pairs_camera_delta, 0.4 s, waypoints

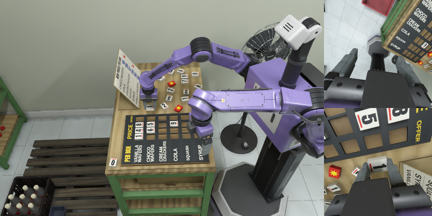R -67 -10 1590, 4 66 75, -100 2 5, 43. L 137 121 1034, 5 66 75, -35 -69 63, 94. Base. Camera 1262, -5 -66 -75

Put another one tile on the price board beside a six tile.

R: position x=+2 y=+92 z=-80 rotation rx=-0.3 ry=-0.7 rz=-1.2 grip=-10 | L: position x=+0 y=-1 z=+0 | base forward=+0 left=+0 turn_left=+0.0
